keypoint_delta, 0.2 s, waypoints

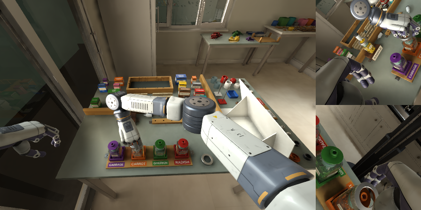R -105 556 291, 0 100 0, 45 0 -89, 51, tips 15 12 124, 24 78 125, 6 79 126, -10 43 56, -22 42 51. L -360 396 187, 0 100 0, -46 0 -89, 26, tips 15 -26 124, 23 -67 125, 6 -67 125, -10 -40 66, -21 -39 60. Base. Camera 699, 0 72 70, 100 0 0

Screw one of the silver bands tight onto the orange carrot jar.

R503506499506499487493499513t502524496i498487498m500487497r500500500l501499500 L500500500498500496502500504t501500499i500500500m500500500r500500500l500500500 B500500500
